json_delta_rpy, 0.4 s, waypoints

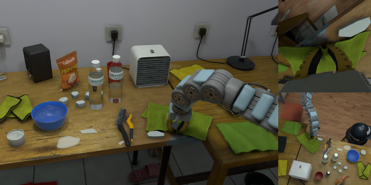R 426 -357 761, 8 -24 -97, 96 29 0, 19. Base. Camera 318 473 1471, 26 -79 -56, -93 -36 7

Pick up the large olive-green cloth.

{"arm": {"position": {"x": 2.3, "y": -5.0, "z": 2.9}, "grip": 0.06}}
